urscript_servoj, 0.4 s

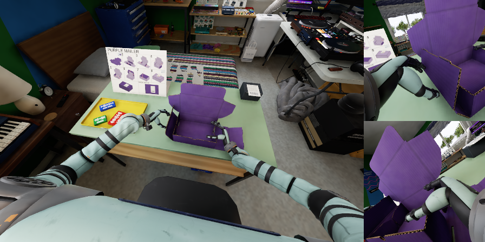R joints 25 39 -65 81 48 40 61, 452 -75 74, 20 98 -2, 97 -20 11, 80, tips 18 -7 105, 17 84 106, 7 88 105. L joints 10 41 -24 105 61 -37 36, 460 173 87, 13 -59 -79, -97 10 -23, 64, tips 14 -2 104, 17 -78 105, 3 -78 105. Torso joints 321. Base. Head 10 52. Camera 90 14 641, 57 11 -82, 17 -98 -1
servoj([0.4433, 0.6796, -1.1391, 1.4155, 0.8315, 0.6919, 1.0573]) # right
rq_move(3) # right
set_thumb([0.018, -0.007, 0.105]) # right
set_index([0.017, 0.084, 0.106]) # right
set_middle([0.007, 0.088, 0.105]) # right
servoj([0.1673, 0.7132, -0.4157, 1.8333, 1.0666, -0.6535, 0.6354]) # left
rq_move(53) # left
set_thumb([0.014, -0.002, 0.104]) # left
set_index([0.017, -0.078, 0.105]) # left
set_middle([0.003, -0.078, 0.105]) # left
set_torso([0.321])
set_base([0.000, 0.000, 0.0000])
set_head([0.1759, 0.9062])

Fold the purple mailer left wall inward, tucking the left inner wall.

servoj([0.4463, 0.6681, -1.1552, 1.3870, 0.8114, 0.7240, 1.0743]) # right
rq_move(2) # right
set_thumb([0.013, -0.007, 0.104]) # right
set_index([0.017, 0.086, 0.105]) # right
set_middle([0.003, 0.087, 0.105]) # right
servoj([0.3145, 0.8287, -0.5891, 1.6959, 1.6325, -0.5023, -0.0292]) # left
rq_move(52) # left
set_thumb([0.013, -0.001, 0.104]) # left
set_index([0.018, -0.077, 0.105]) # left
set_middle([0.004, -0.078, 0.105]) # left
